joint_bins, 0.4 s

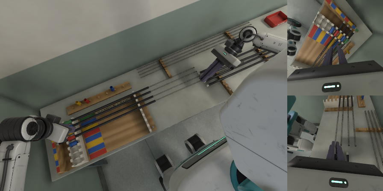R joints 48 74 -57 99 -56 74 -66, 399 -260 66, -6 71 -70, 97 -12 -21, 6. L joints 116 72 -108 100 95 -85 -23, 479 404 169, 20 -2 -98, 76 63 14, 19. Torso joints 269. Base. Camera 201 147 775, 37 -13 -92, -50 -86 -8

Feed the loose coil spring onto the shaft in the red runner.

130 120 127 136 121 122 142 0 128 128 128 128 128 128 128 38 128 128 128 128
